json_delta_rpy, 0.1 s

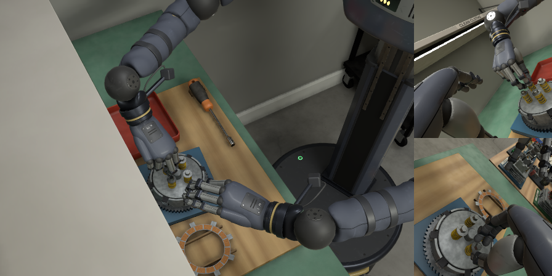R 572 -265 115, -1 -1 -100, 21 98 -1, 13, tips 17 33 124, 24 59 125, 6 63 126, -10 41 58, -22 41 53. L 611 -92 184, 15 -60 -78, -19 76 -62, 96, tips 15 12 123, 21 -106 124, 4 -106 125, -13 -107 122, -28 -104 102. Base. Camera 999 203 1117, -44 -36 -82, -63 78 0

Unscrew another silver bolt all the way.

{"right": {"position": {"x": -0.4, "y": 0.4, "z": 0.0}, "rotation": {"roll": 0.0, "pitch": 0.2, "yaw": -12.0}, "grip": 0.16, "index": {"index_x": 0.0, "index_y": 1.4, "index_z": 0.0}, "ring": {"ring_x": 0.0, "ring_y": 0.0, "ring_z": 2.0}, "little": {"little_x": 0.0, "little_y": 0.0, "little_z": 1.0}}}
